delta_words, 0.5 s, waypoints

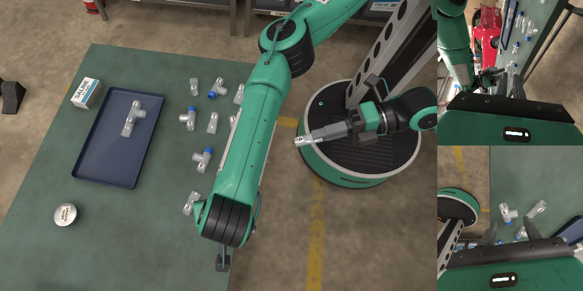R -22 664 158, -7 93 36, -99 -1 -16, 58. L 203 596 294, -94 33 -12, 33 94 4, 12. Camera 732, -4 91 42, 100 4 0

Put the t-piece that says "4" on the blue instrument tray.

R left 2 down 47 away 21 tipright 1 L right 0 close 11
